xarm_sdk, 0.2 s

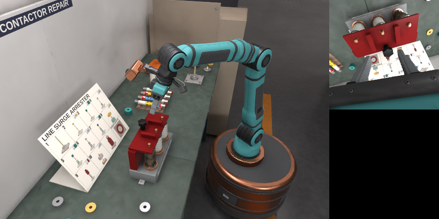R 670 389 289, 29 4 -96, 30 95 13, 60. Camera 642 1196 878, -1 -80 -60, -100 2 -1
arm.set_servo_cartesian([669.5, 389.2, 288.8, 172.5, 15.4, 160.7])
arm.set_gripper_position(464)

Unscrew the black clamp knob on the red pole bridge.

arm.set_servo_cartesian([670.3, 389.8, 288.6, 172.7, 15.3, 160.7])
